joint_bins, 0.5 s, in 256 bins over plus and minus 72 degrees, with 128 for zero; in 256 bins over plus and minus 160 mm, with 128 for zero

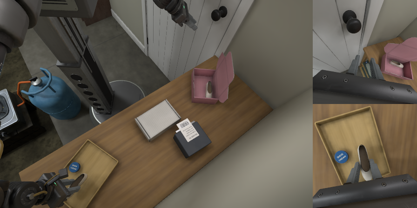R joints 3 82 -122 84 45 2 39, 23 -636 56, 27 10 -96, 78 -60 16, 29. L joints 59 21 -113 116 29 -95 85, 496 85 214, 75 4 -66, 6 -100 0, 30. Torso joints 927. Base. Camera 329 -600 767, 0 42 -91, 100 4 2

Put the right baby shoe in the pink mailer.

147 146 149 167 84 114 107 63 128 128 128 128 128 128 128 70 128 128 128 128
